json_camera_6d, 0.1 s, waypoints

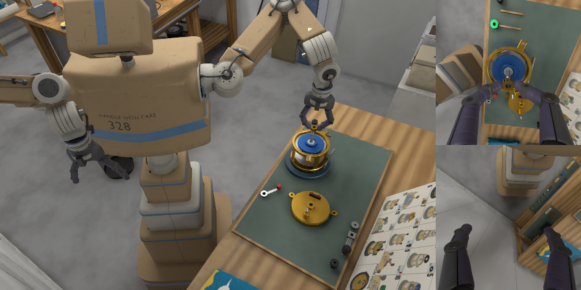R -337 95 921, 8 67 74, 100 -7 -5, 126, tips 0 -74 146, 0 74 147. L 329 -64 1092, 8 67 74, 92 24 -32, 17, tips 0 17 145, 0 -17 146. Base. Camera 999, -8 -67 -74
{"right": {"position": [-0.337, 0.095, 0.921], "rotation": [-0.022, -0.739, 0.673, 0.996, -0.071, -0.046], "gripper": 0.126, "thumb": [0.000, -0.074, 0.146], "index": [0.000, 0.074, 0.147]}, "left": {"position": [0.329, -0.064, 1.092], "rotation": [0.393, -0.702, 0.594, 0.916, 0.242, -0.320], "gripper": 0.017, "thumb": [0.000, 0.017, 0.145], "index": [0.000, -0.017, 0.146]}, "base": [0.000, 0.000, 0.000]}

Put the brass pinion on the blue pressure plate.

{"right": {"position": [-0.337, 0.095, 0.920], "rotation": [-0.022, -0.738, 0.674, 0.996, -0.072, -0.046], "gripper": 0.126, "thumb": [0.000, -0.074, 0.146], "index": [0.000, 0.074, 0.147]}, "left": {"position": [0.330, -0.058, 1.098], "rotation": [0.390, -0.700, 0.599, 0.918, 0.248, -0.309], "gripper": 0.003, "thumb": [0.000, 0.003, 0.139], "index": [0.000, 0.006, 0.136]}, "base": [0.000, 0.000, 0.000]}
